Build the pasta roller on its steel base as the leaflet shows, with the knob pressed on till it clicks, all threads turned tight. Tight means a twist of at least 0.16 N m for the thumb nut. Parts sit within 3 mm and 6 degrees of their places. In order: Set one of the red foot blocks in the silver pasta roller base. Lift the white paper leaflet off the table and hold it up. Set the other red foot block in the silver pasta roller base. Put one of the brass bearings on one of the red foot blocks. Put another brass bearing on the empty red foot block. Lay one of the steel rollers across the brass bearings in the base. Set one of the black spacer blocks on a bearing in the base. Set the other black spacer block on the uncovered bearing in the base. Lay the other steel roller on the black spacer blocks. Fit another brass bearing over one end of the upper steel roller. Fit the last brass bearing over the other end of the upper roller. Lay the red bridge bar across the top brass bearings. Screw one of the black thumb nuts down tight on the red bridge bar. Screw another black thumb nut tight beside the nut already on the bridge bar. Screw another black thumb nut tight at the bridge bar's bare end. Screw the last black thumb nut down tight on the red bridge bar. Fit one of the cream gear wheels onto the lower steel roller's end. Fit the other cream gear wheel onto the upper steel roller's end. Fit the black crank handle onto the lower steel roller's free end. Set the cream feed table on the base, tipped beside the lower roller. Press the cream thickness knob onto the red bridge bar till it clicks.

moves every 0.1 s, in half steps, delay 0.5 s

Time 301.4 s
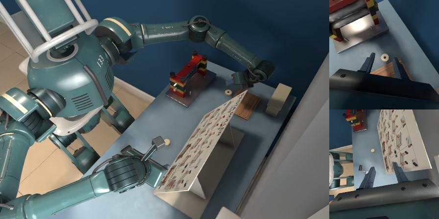C553 R491667328528582549584504446050e404635283 L570714444466580549591515539050e530653458

L500500500
hold
L497508503
L490520508
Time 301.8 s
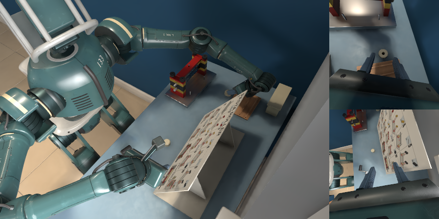C553 R491667328528582549584504446050e404635283 L571722444465578552582500557050e530657453

L485530514
L484532518
L485530519
L488524516
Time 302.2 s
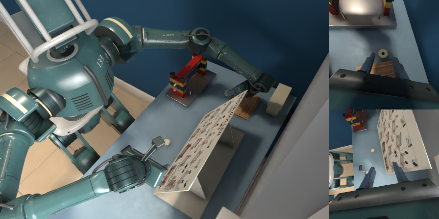C553 R491667328528582549584504446050e404635283 L570723444465578552583500556050e530657454

L493516510
hold
hold
L500500500500500500470
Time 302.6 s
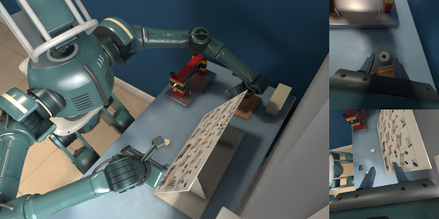C553 R491667328528582549584504446050e404635283 L567729447465578552583500556050e529659459

hold
hold
hold
hold
